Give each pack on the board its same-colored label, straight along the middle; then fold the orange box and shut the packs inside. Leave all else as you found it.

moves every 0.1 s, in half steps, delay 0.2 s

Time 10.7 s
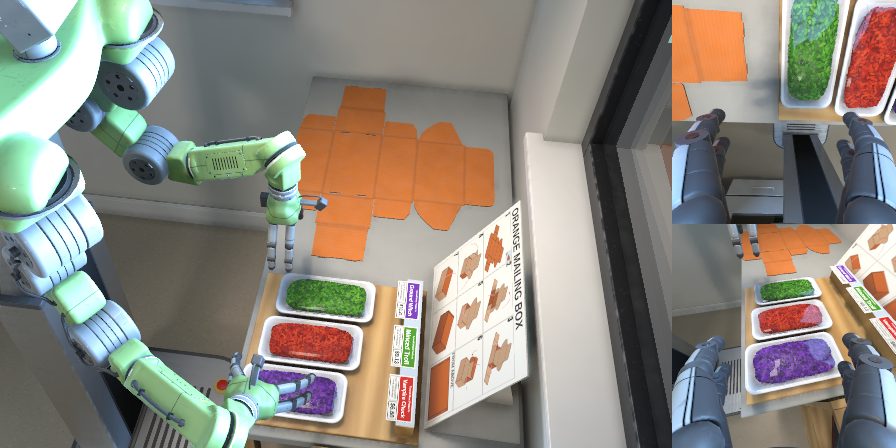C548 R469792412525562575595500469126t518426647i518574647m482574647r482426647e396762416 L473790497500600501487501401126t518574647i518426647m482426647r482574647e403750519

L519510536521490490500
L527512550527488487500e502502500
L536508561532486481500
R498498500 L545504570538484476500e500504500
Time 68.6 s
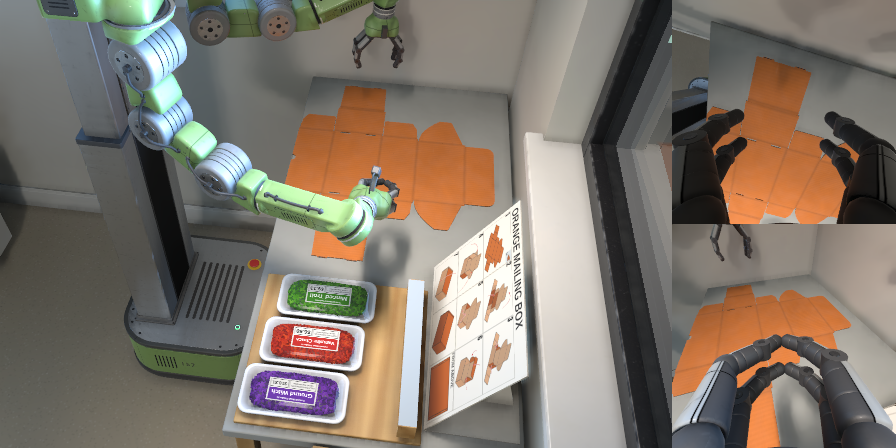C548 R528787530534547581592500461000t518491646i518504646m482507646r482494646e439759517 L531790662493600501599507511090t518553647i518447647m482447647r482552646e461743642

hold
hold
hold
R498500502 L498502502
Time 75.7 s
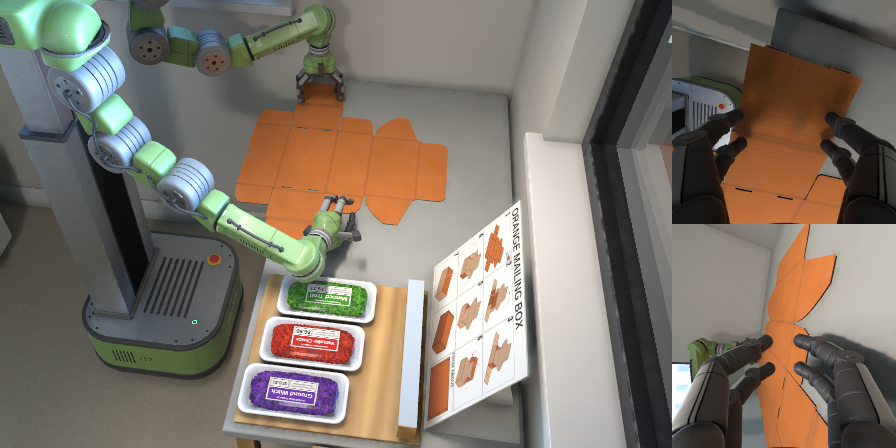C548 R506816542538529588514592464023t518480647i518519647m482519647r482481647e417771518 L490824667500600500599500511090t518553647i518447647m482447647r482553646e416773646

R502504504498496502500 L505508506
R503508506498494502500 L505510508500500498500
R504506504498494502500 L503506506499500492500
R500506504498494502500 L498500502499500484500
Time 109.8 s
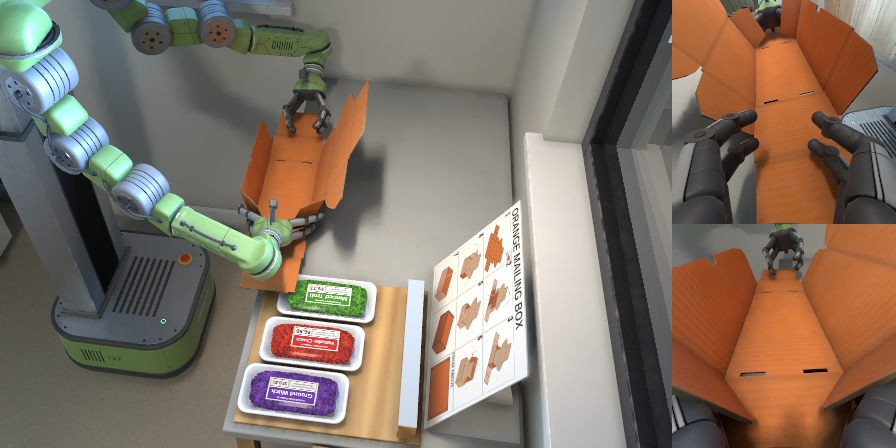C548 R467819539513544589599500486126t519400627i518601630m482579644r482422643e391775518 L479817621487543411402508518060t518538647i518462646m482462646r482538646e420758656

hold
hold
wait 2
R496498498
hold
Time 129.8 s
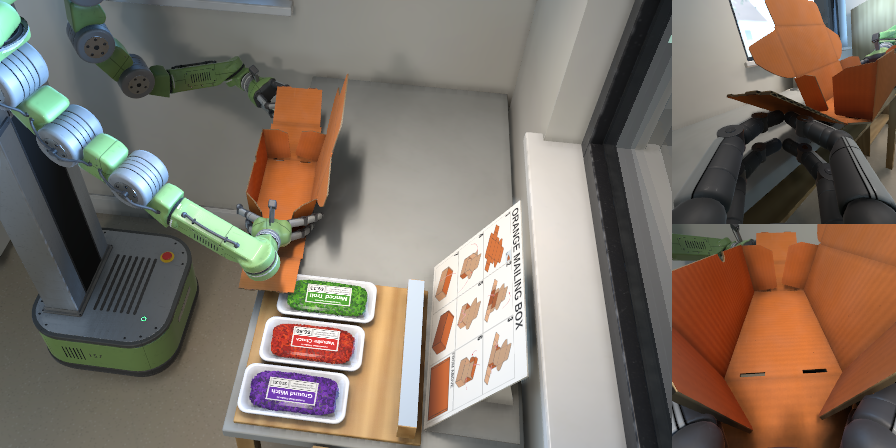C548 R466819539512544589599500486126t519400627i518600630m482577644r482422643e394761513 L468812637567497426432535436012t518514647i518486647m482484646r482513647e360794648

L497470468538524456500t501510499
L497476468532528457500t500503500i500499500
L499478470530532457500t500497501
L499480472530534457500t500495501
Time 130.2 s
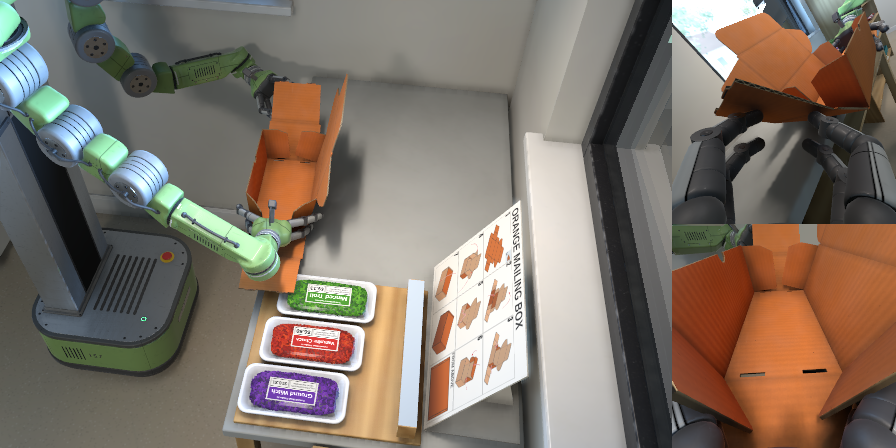C548 R466819539512544589599500486126t519400627i518600630m482577644r482422643e394761513 L467805629556501417441570461052t519536646i518468647m482469647r482531647e364793649

L499480470530534455500i500502500
L499482468526536455500t500498500m500501500
L499484468522538458500i500502499
L501486468514542459500
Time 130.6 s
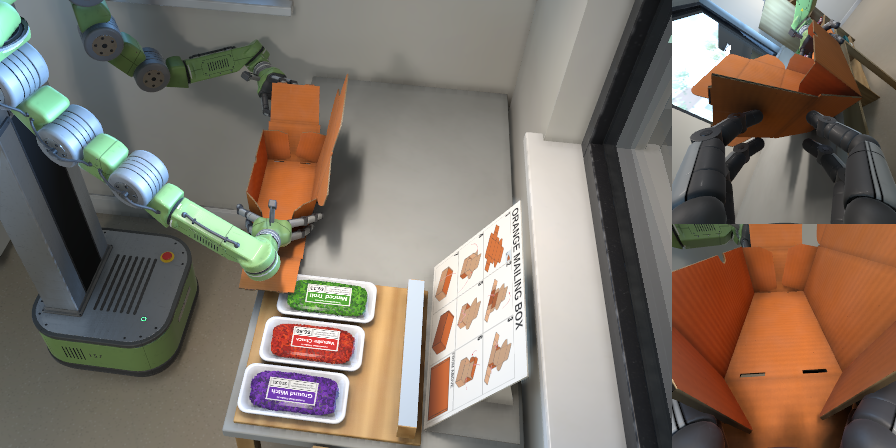C548 R466819539512544589599500486126t519400627i518600630m482577644r482422643e394761513 L467802623536505407461591490046t519531647i518469647m482469647r482531647e375789652

L501488466508544459500
L500488460507542465500
L498490452508538473500
L493490446506530483500i500499501
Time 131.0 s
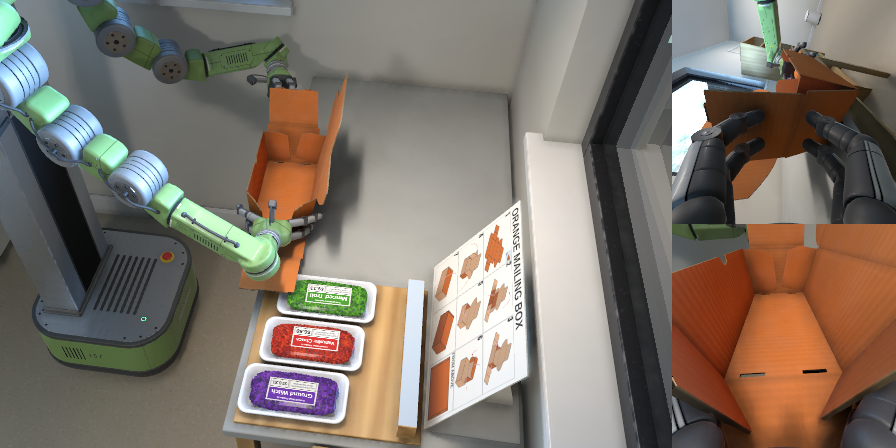C548 R466819539512544589599500486126t519400627i518600630m482577644r482422643e394761513 L466800617512506401486599505044t519531647i518471646m482469647r482531647e386785654

L491490447505522493500
L493494465504512498500i500498501
L495496486
L496498498502502500500
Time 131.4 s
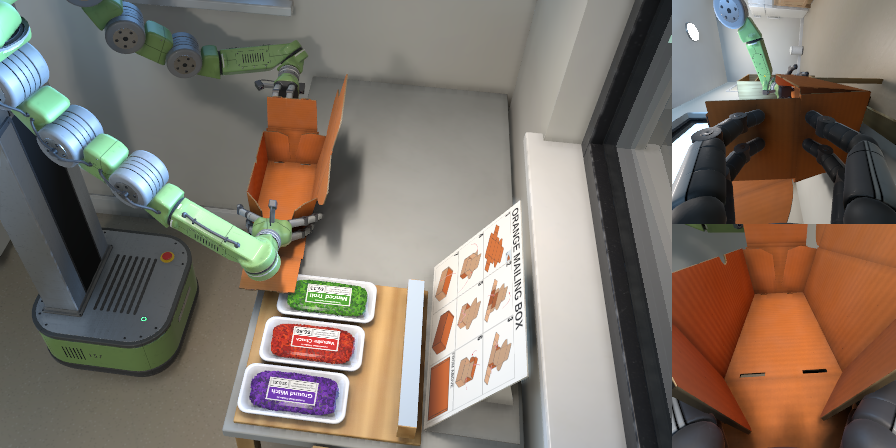C548 R466819539512544589599500486126t519400627i518600630m482577644r482422643e394761513 L465798605490510401501599510045t519531647i518470647m482470647r482531647e397779651

hold
hold
R496500500 L499498494514500499500
R496502500502502500500 L499498488528500497500
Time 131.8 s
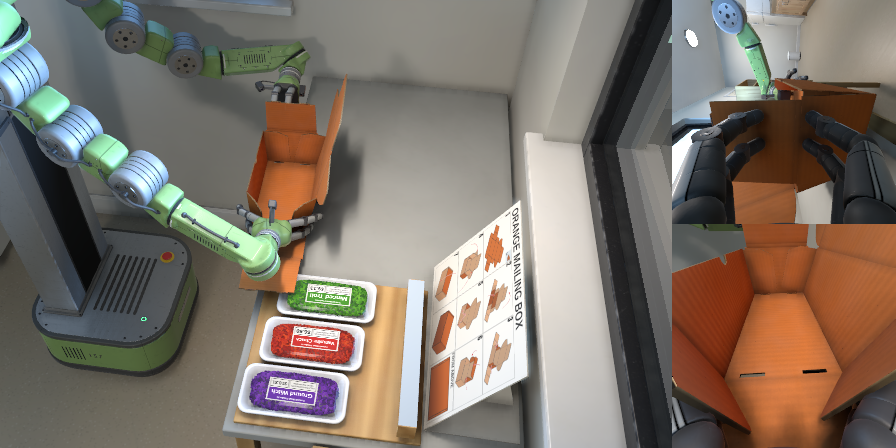C548 R466819539512544589599500486126t519400627i518600630m482577644r482422643e394761513 L465798605489511401502599511046t519531647i518469647m482470646r482531647e397778651

R496504500 L499496486536500497500
R496504500 L497498486536500497500i500501500
R494506501500502500500 L499498484536500497500
R494506501e498512500 L499500484538500497500
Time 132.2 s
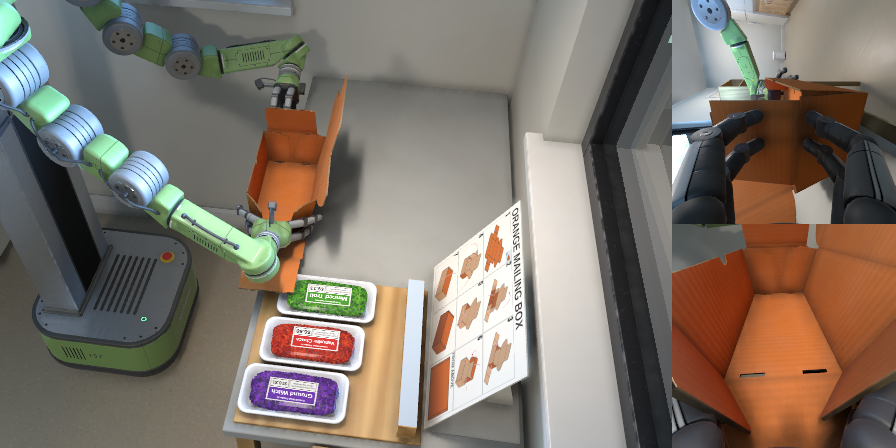C548 R466820539513543589599500486126t519400627i518600630m482577644r482422643e394761513 L465798603489529405503596529046t519531647i518469647m482469647r482531647e395779649

R496506500500502500500 L499502486538500497500
R496504498 L501504486536500495500i500502499
L503504486536500495500
L501506488536500497500
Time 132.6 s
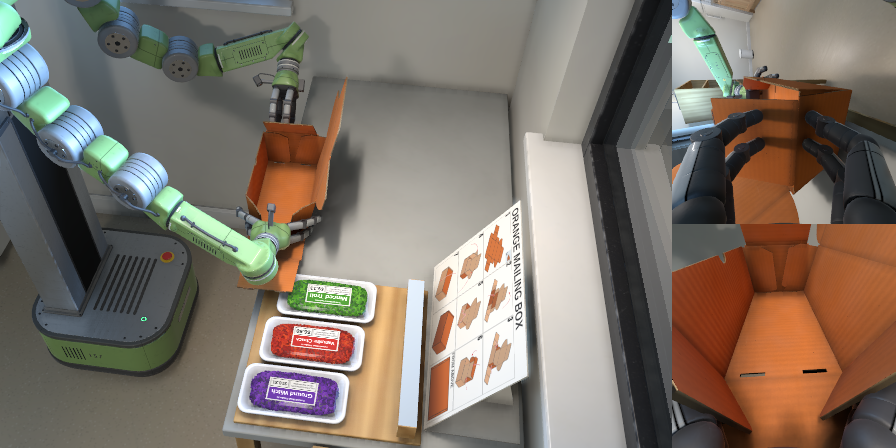C548 R466821538514543589599500485126t519400627i518600630m482577644r482422643e393763513 L465799600490553416506585553047t519531647i518469647m482470647r482531647e395778645

L501508488536500497500
L501512488538500497500
L501514488538500497500
L501516490536500495500i500501501
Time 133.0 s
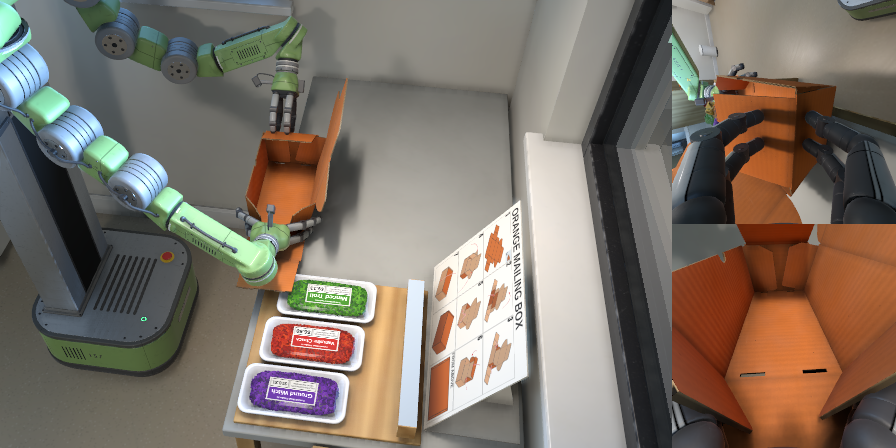C548 R466822538514543589599500485126t519400627i518600630m482577644r482422643e393763513 L466801598492572431508569572045t519531647i518470646m482469647r482531647e396776640

L499520490536500495500
R498498502 L497522490534500497500m500501500
L497518492524498498500
hold
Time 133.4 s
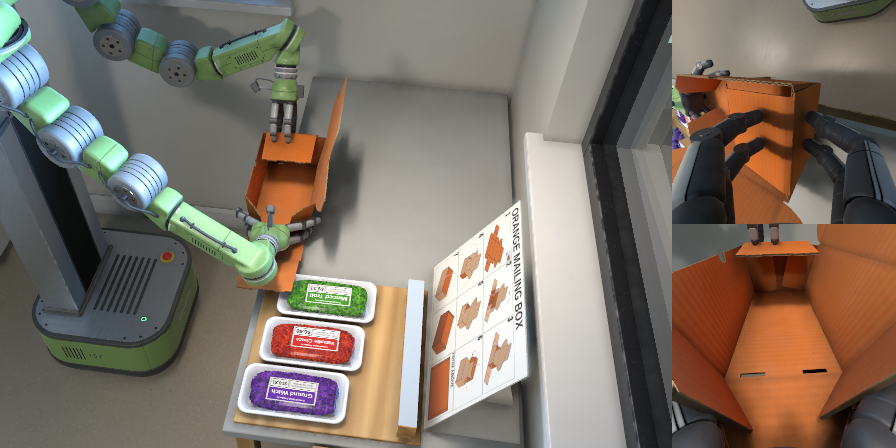C548 R466822538514543589599499485126t519400627i518600630m482577644r482422643e393763513 L466805597495587452510549587046t519531647i518469647m482469647r482531647e397775634

L496504500502500500500
hold
hold
hold
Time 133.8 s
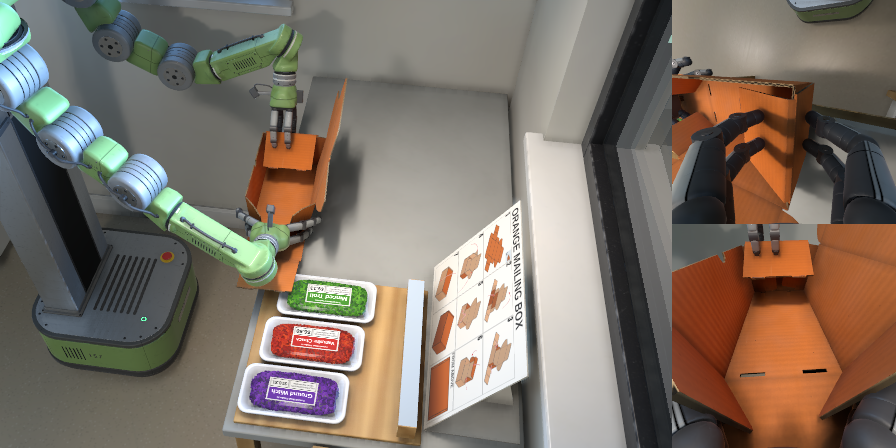C548 R466822538514543589599499485126t519400627i518600630m482577644r482422643e393763513 L466806596496591458510542590045t519531647i518470647m482470646r482531647e397775633

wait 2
R496496502500502504500
hold
R496498502
hold
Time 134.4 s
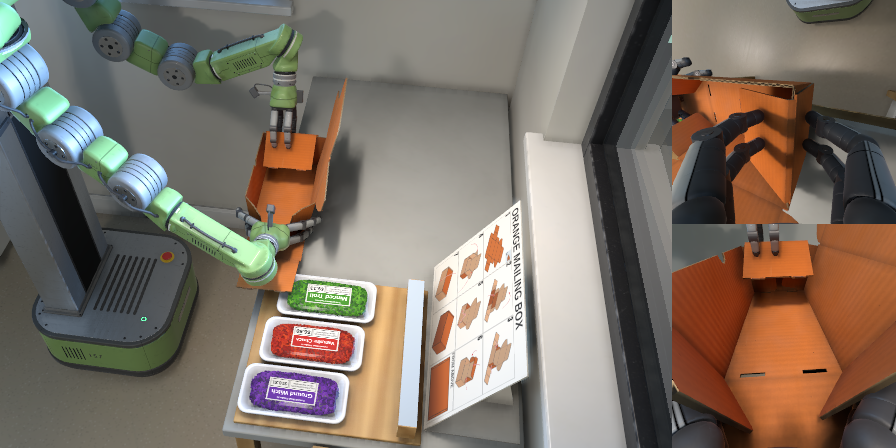C548 R466821538514542589599500484126t519400627i518600630m482577644r482422643e393763513 L466806596496591458510542590045t519531647i518470647m482470646r482531647e397775633

hold
Rm500512494r500488494 Li500500499
Rm500515492r500485492 Li500500499
Rm500515491r500485491 Li500499500
Rm500514490r500486491 Li500500501
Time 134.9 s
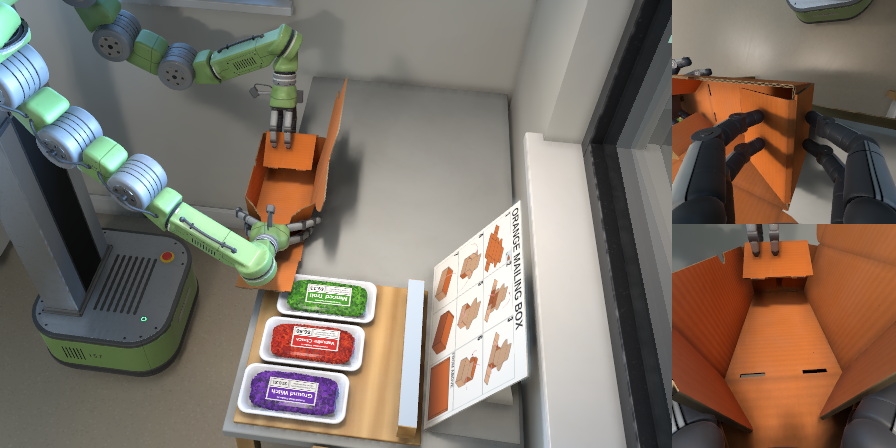C548 R466822538514542589599500484126t519400627i518600630m482585640r482414640e393763513 L466807596496591458510542590045t519531647i518470646m482470646r482531647e397775633

Rm500512491r500490493
Rm500508494r500493495 Lm500500501
Rm500505496
hold
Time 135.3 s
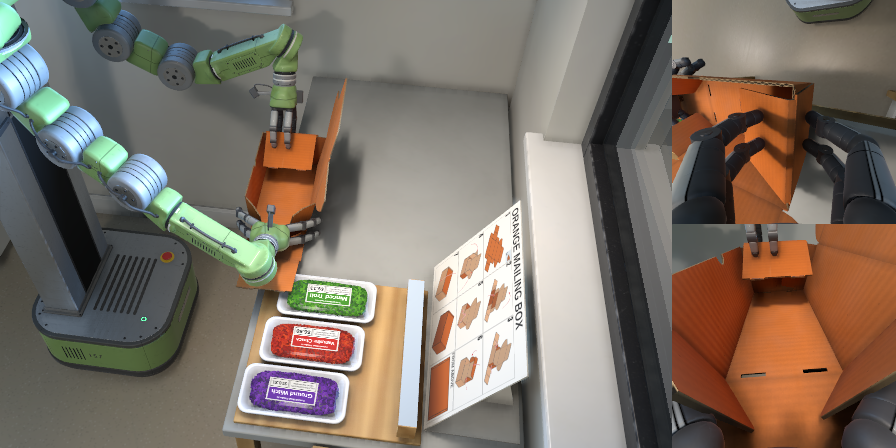C548 R466822538514542589599501484126t519400627i518600630m482600630r482400630e393763513 L466807596496591458510542590046t519531647i518469647m482470647r482531647e397775633

Li500501500m500501500
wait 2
R498498504502496498500t500502502m500493504r500506504 L498510496516500499500
R497496506506494497500m500488508r500512507 L497520490532500497500
R497496506m500487509r500513508 L495526486540500496500
R496498504502498500500m500489507r500511507 L495526488538500497500
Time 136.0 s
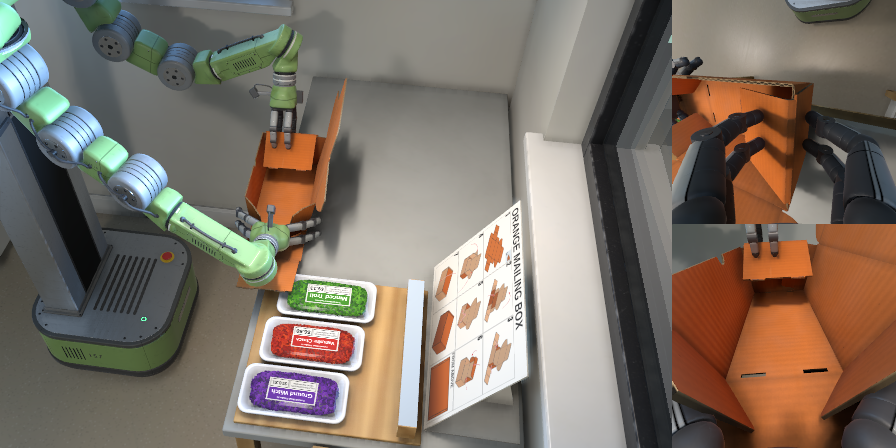C548 R466821539513541590599500486126t519401628i518600630m482597632r482402632e396760512 L466807596497593465511535593046t519531647i518469647m482470647r482531647e397774630

Rm500490506r500511507 L495518494524500498500m500501500r500499500
Rm500488507r500512508 L496514500m500502500
Rt500501501i500499501m500499501r500503502 Lt500499500i500502500r500498499
Rt500505504i500492506m500493503r500504502 L496512504502500502500m500503500
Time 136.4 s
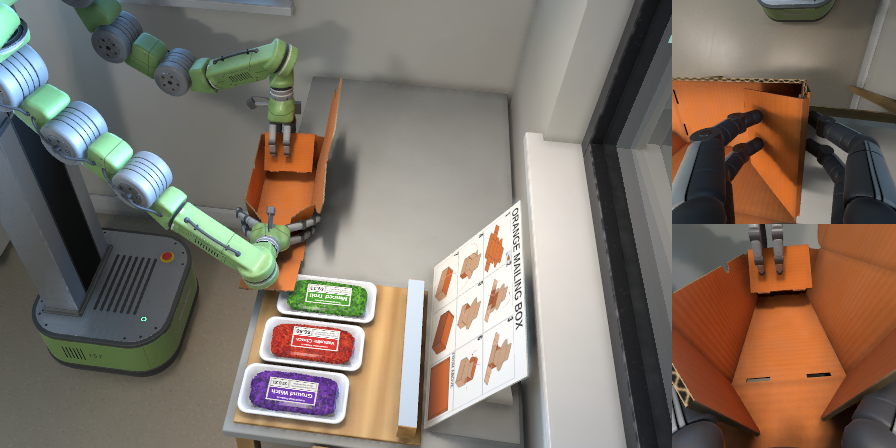C548 R465821539512539591599500487126t519402629i518600630m482585640r482415640e397759511 L466810594499599484511516598047t519531647i518469647m482468647r482532647e397774625

Rr500503500
Rt500505504i500492505m500490504r500505502 Li500503500m500504500
Ri500496503m500490504r500505502 Lr500498500
Rt500502501i500496502m500489504r500506502
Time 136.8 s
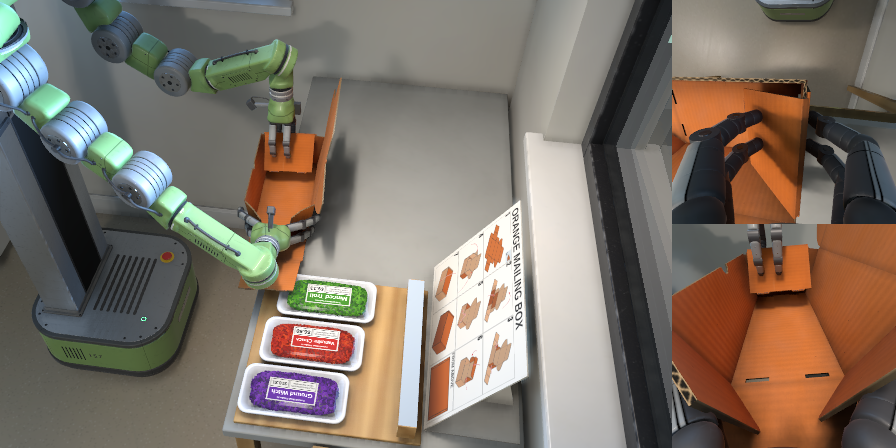C548 R465821539512539591599500487126t518407633i518595634m482582642r482422643e397759511 L466810594499599484511516598047t519531647i518468646m482468646r482532646e397774625

Ri500496502m500488505r500509503 Lt500498500m500504501r500497500
Rt500502501i500495503m500487506r500511504 Li500503501
Ri500495503m500485506r500513504 Lm500505501
Rt500502501i500494504m500483506r500514505 Lt499498499i500504501m500505500
Rt500502501i500493504m500481506r500516505 Lm500506500
Rt500502501i500492505m500480507r500518506 Lr500497500
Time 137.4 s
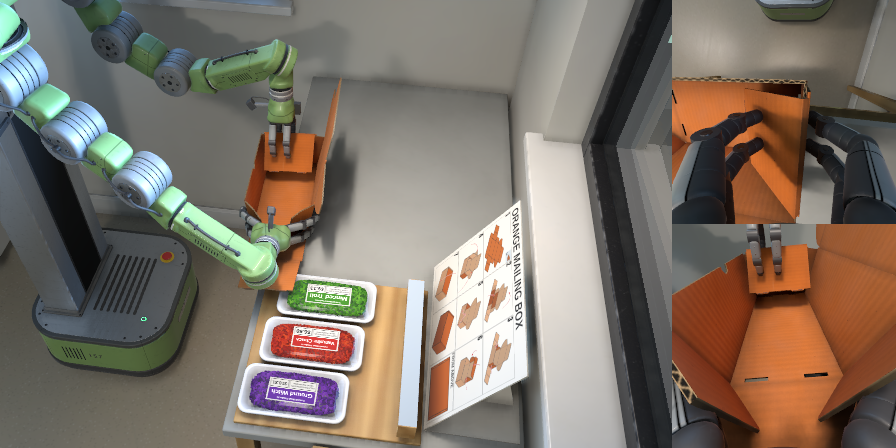C548 R466821539513539591599500486126t518410635i518593635m482581642r482423643e397759511 L466810594499599484511516598046t518531647i518469647m482468647r482531647e397774625

Rt500502501i500492505m500478507r500521506
Rt500502501i500491505m500477507r500523507 Lm500506499r500496499
Rt500502501i500490506m500475508r500525507 Lt501498499i500503499
Rt500502501i500489506m500473508r500528507
Rt500507504i500483509m500475508r500520506e500504502 Lt501498500
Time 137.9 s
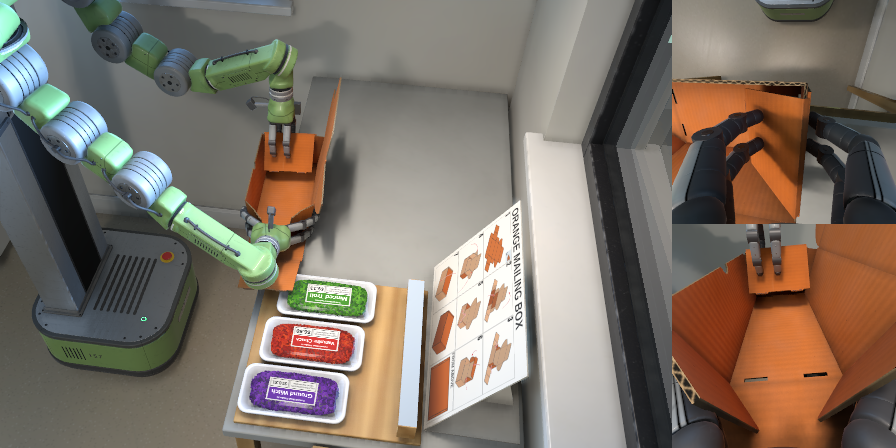C548 R466821539513539591599500486126t518413636i518591636m482579643r482423644e397759511 L466810594499599484511516598046t518531646i518469647m482469647r482531647e397774625

Lt500499500i500504500m500505500
Re498508504 Lt500495500i500508499m500508499r500492499
Rt500502501i500484508 Lt500494499i500510498m500510498r500491498
hold
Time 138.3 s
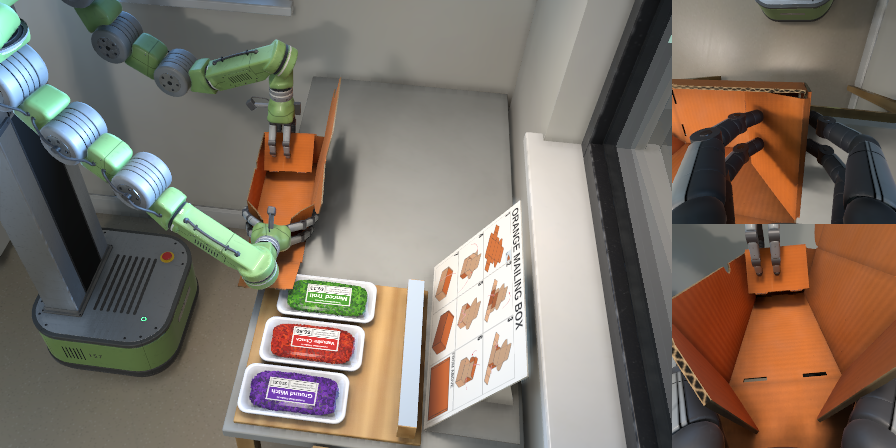C548 R466821538513539591599500486126t518418640i518589637m482578644r482423643e396760511 L466810594499599484511516598046t519531646i518469646m482469646r482531646e397774625

Ri500485507
Rr500522506 Li500509499m500509499
hold
Ri500486507
Lt500496499i500508499m500508499r500493499
Li500507499m500507499
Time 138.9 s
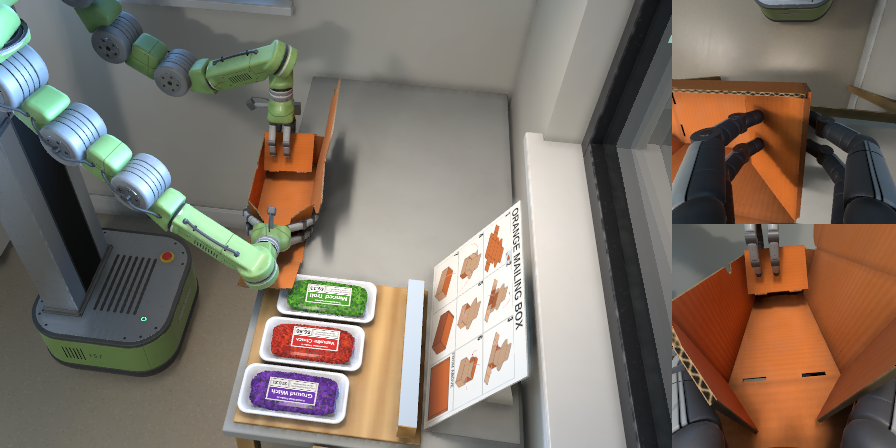C548 R466821539514539591599500485126t518419639i518588638m482577644r482422643e396761512 L466810594499599484511516598045t519530646i518470646m482469646r482531646e397774625

Ri500487507r500523507 Lt500497499r500494499
hold
Lt500496499i500508499m500508499r500493499
Rt500501500 Lt500495499i500509499m500509499r500491499
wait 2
Rt500509503i500474510m500464507r500539507 L499500506488500503500
Rt500512504i500469511m500458507r500545507 L499488508476500504500
Rt500512504i500468511m500457507r500547507 L499478510468500503500
Ri500470511m500457507r500544508 L499474508470500503500i500505499m500505499r500493498
Ri500471510r500547507 L498478504480500502500t500498500i501500500m501500500r500495499
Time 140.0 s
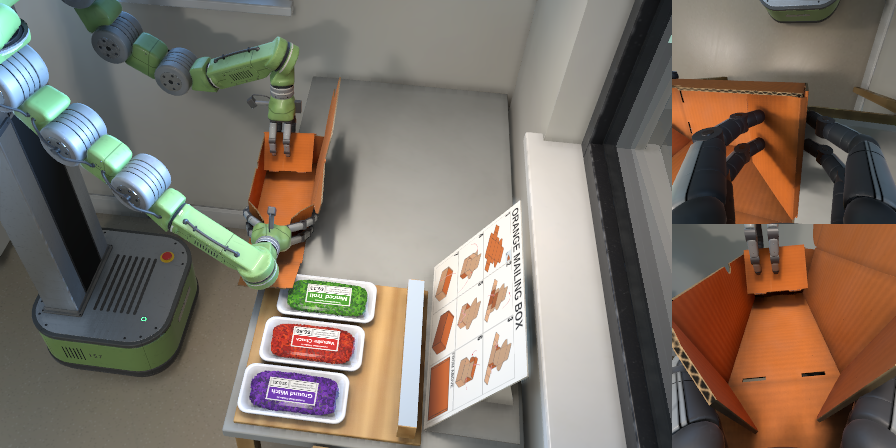C548 R466821539513539591599500485126t518420640i518586639m482576644r482423643e396761512 L466809595497597475511525596041t519530646i518473646m482472646r482530647e397774629

Ri500487504m500454506r500544506 Lt499500500i500497500m500497500r500497499
R494500505t500510504r500545506 Lt500501500r501499499
Ri500488504 L500496498498500500500m500498500
Li500498500m500498500r500499499
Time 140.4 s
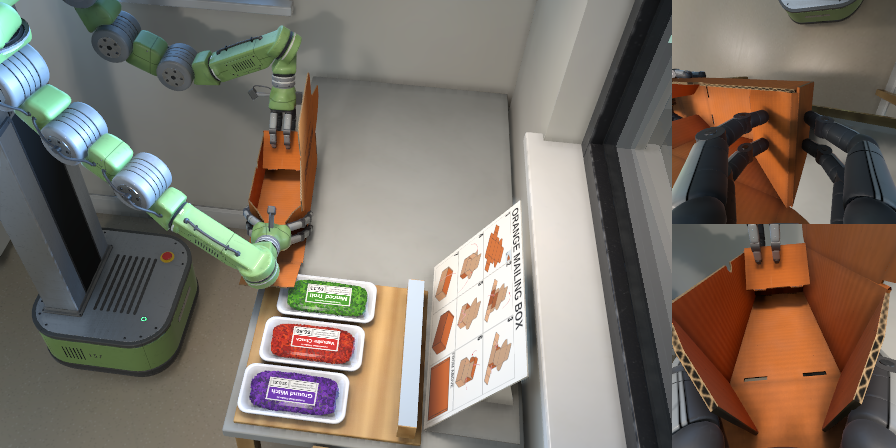C548 R466821539512539591599500486126t518423640i518575644m482576644r482425644e396761512 L466806595496593464510536593039t519529646i518475646m482474646r482530646e397774631

Ri500489504r500546506 L498496500t500500501r500498500
Rm500455506 Lt500498500i500501500m500501500r500496500
Ri500489504m500456507 Lt500495499i500505499m500505499r500492499
Ri500489504 Lm500504500
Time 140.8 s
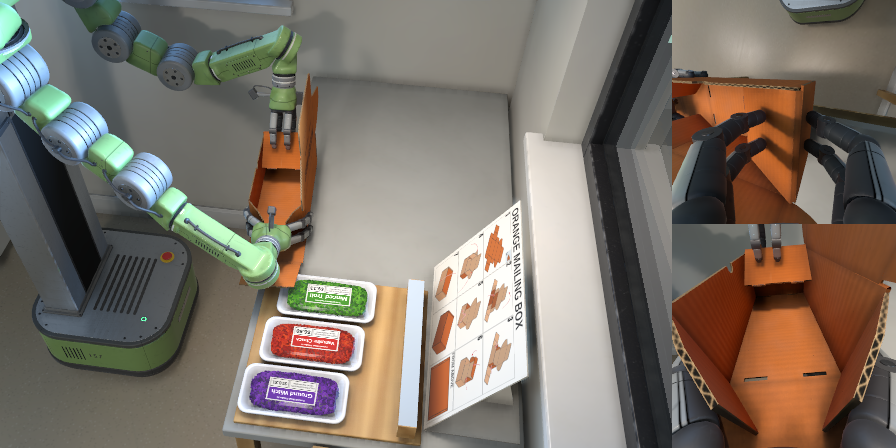C548 R466821539512539591599500487126t518423641i518575643m482576644r482425644e396761512 L466806595496593464510537593044t519532647i518472646m482471646r482532647e397774631

Ri500490504r500545506 Li500503500
Rt500509503i500491503 Lt500497500i500500501m500500501r501495500
Rr500544506 L498498498t500498500i500498501m500499501r501496500
Rt500506502i500493502m500467507r500533506 L498500498500500500500t500499500r501497500
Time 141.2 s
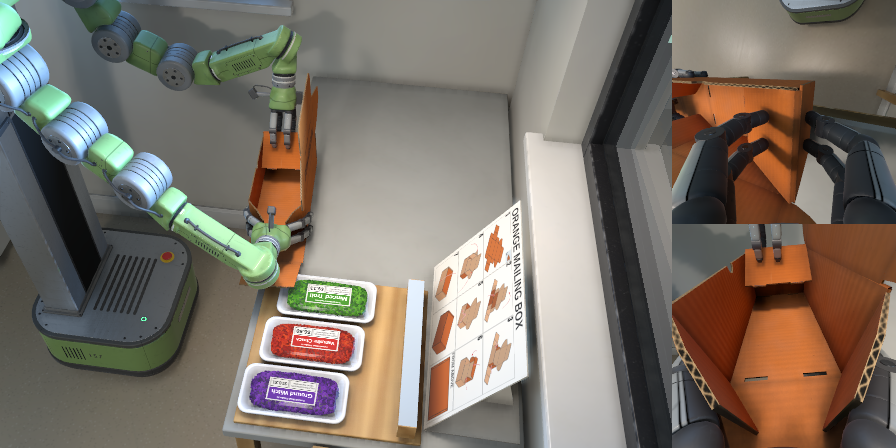C548 R466821539512539591599500487126t518423641i518576643m482577644r482425644e396761511 L466806595496593464510536593039t519530646i518475646m482474646r482531647e397774631

Rt500502501i500498501m500489504r500511504 L498508496512500499500i500498500m500498500r501497499
Rt500499499i500500501m500500501r500499500 L497520492524500498500i500498500r501497499
Rt500495500i500489504m500502499r500507502 L495528490530500497500m500498500r501498500
Rt500498502i500481506m500494502r500514504 L495528492530502497500
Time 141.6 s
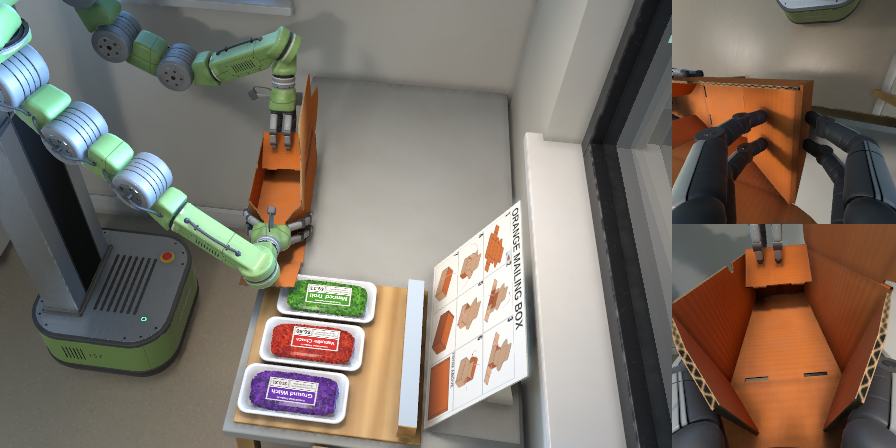C548 R465821539512539591599500487126t518422641i518578642m482579643r482424644e396760512 L466808595497596471510529595041t519530647i518473646m482472646r482531646e397773629

Rt500505504i500476507m500487505r500521506 L497518494520502498500t500499500i500499500
Rt500506504i500481506m500489504r500519506
Rt500504502i500485505m500494503r500515505 Lt500499500
Rt500502501i500488504m500497501r500512504 L496504500
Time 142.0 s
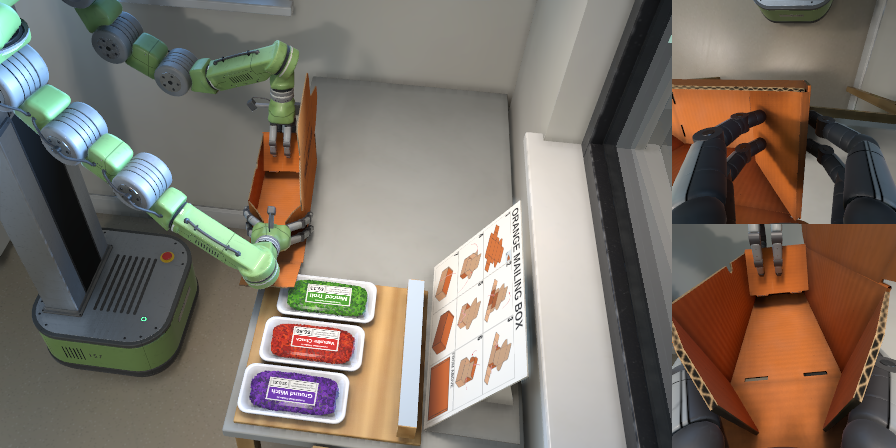C548 R466821539512539591599500487126t518419642i518575643m482578644r482425644e396761512 L466811594498599485511515598043t519531647i518472646m482471646r482532647e397773625

Rt500501501i500489504m500498501r500510504
Ri500490504m500499501r500508504
Rt500500501i500491504r500507503 L496504500500500500500
Rt500501500m500499500 L499510506508500501500
Rt500501500 L501518512516500505500
Rt500501500m500500499r500507502 L501520516521502508500
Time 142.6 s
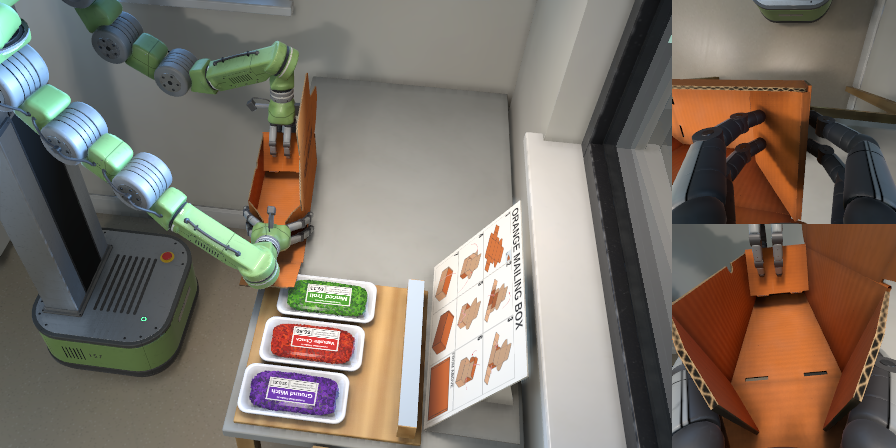C548 R466821539512539591599500487126t518416641i518576643m482580643r482424645e396761512 L466811594499599486511514598043t519531647i518472646m482471646r482531647e397773624

Ri500491503m500501500 L501520516519502508500t500501500i500498500m500498500r500501500
Rt500505503i500488504m500495503r500512504 L499520512513500513500
Rt500510505i500482506m500488505r500519506 L497516508507500513500i500498501r500501500
Rt500507503i500484504m500491503r500517505 Li500498501
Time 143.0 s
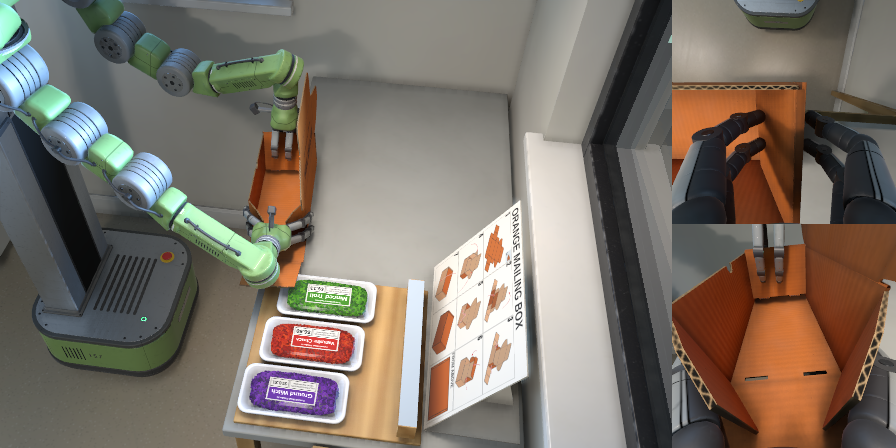C548 R466822539512539591599500487126t518416641i518576644m482580643r482424644e396761512 L467816597493600499511502599044t519530647i518470646m482470646r482530647e401771622

Rt500503501i500487504m500495501r500513504
Rt500501500i500489503m500498500r500510503 Li500501500
Rt501500500i500491503m500499500r500509503 L496506504501500506500m500501501
Rm500500501r500508503 L497518506501500516500
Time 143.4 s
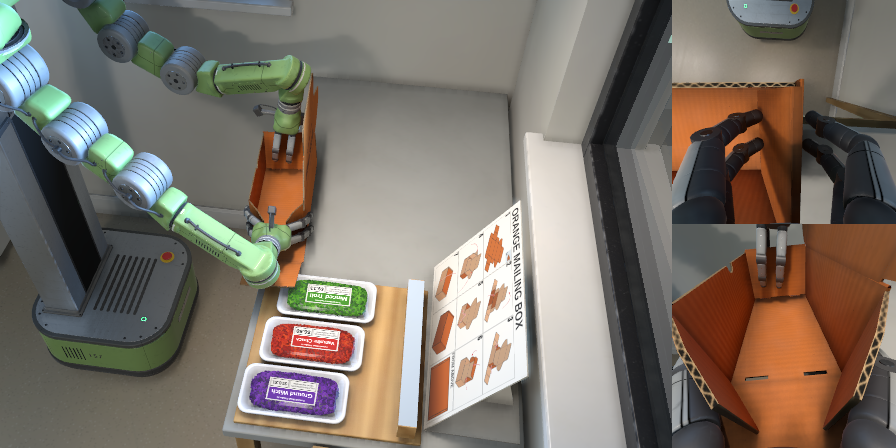C548 R466822539512539591599501487126t518419641i518576643m482578643r482424644e396761512 L467817598488599501511501599047t519531647i518468647m482468646r482530647e402770622

Rt500500501m500500501r500507503 L497518506503500516500
Lm500502500
R496496502t499500500m500500499 Lm500503500
Ri500491504
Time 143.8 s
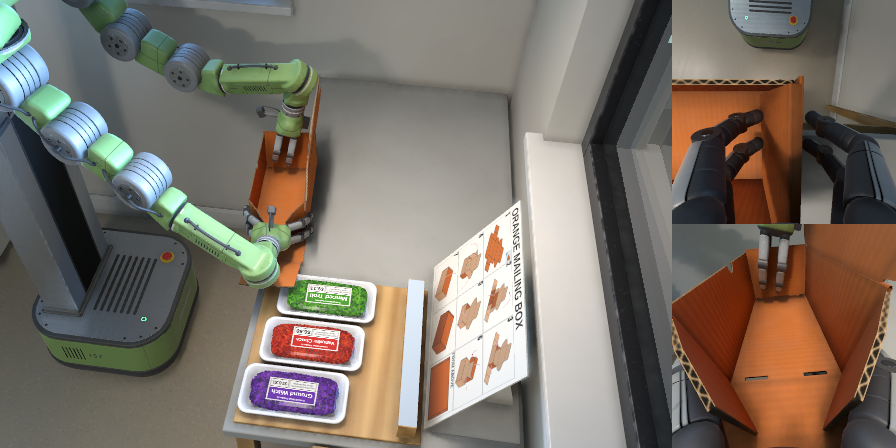C548 R466822539512539591599501487126t519417641i518576643m482580643r482424644e396761512 L466820598480598502511500599046t519531647i518469647m482468647r482530647e405767621

Lm500503499
Rm500500501
Rt501504502i500490504m500497502r500510503
Rt501507504i500486505m500492504r500515505 L498498504
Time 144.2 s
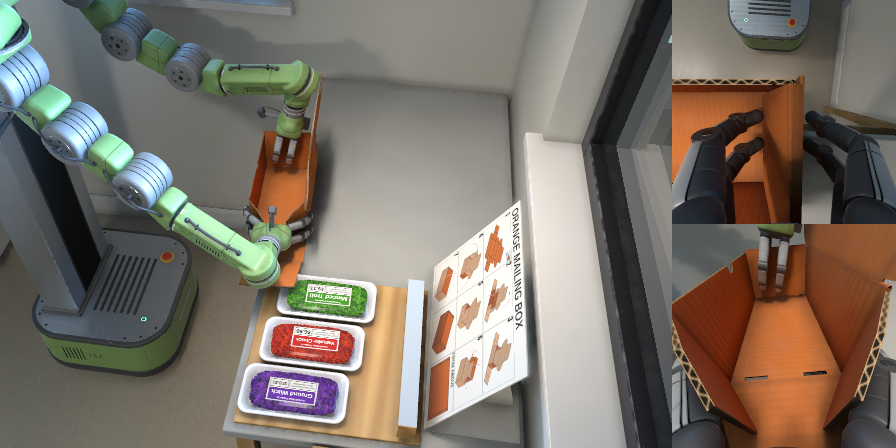C548 R466821539512539591599501487126t518416641i518576644m482580643r482423644e396761512 L466820599480598503511500599046t519531647i518469647m482469647r482530647e405767621

Rt500510504i500478505m500485505r500523506
Ri500479506m500488505r500522506
Rt500504502i500484505m500493503r500516505
Rt500501501i500487504m500496502r500514504
Rt500499500i500490503m500498500r500511503 Lt500496500i500505500m500501500r500496500
Ri500490503m500499500r500509503 L496498500t500495500i500506500r500495500
Rt501500500i500491504m500499500r500508503 Lt500495500i500506500r500495500
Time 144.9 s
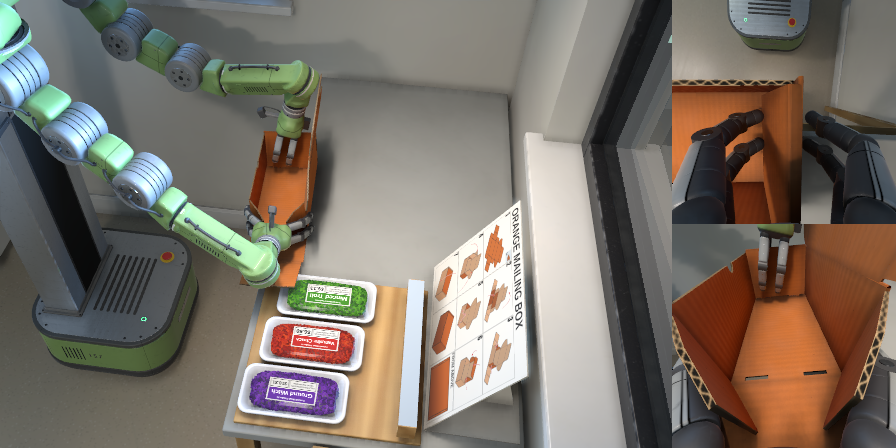C548 R466821539512539591599501487126t518418642i518576643m482579644r482425645e396761512 L466820599480598503511500599046t519531647i518469647m482469647r482530647e405767621

Rm500500501r500507503 Lt500495500i500500499m500501500r500495500
Rm500501500 L498498500t500495500m500499500r500495500
Rt499500500 Lt500495500m500499500r500495500
Ri500491503 Lt500495500r500495500
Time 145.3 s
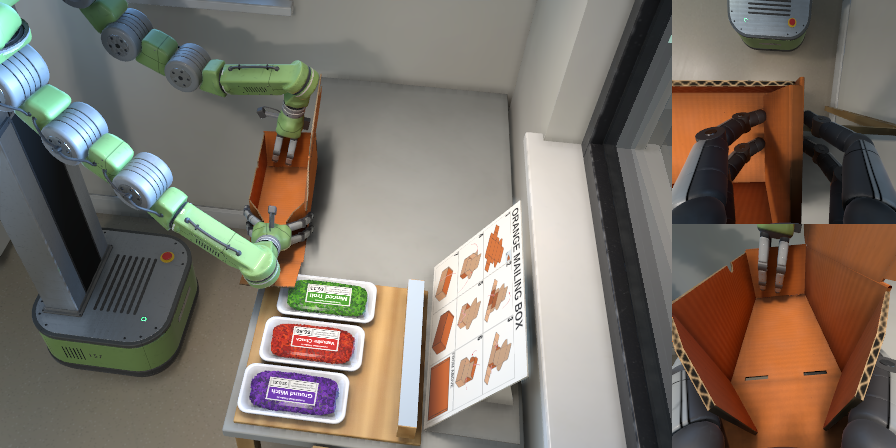C548 R466821539512539591599501487126t519417641i518576644m482580643r482424644e396761512 L466820599480598503511500599036t519524647i518472647m482470647r482524647e405767621

Lt500495500r500495500
Rr500507502 Lt500495500i500500501r500495500
Lt500495500i500500501r500495500
Lt500495500i500501500r500495500
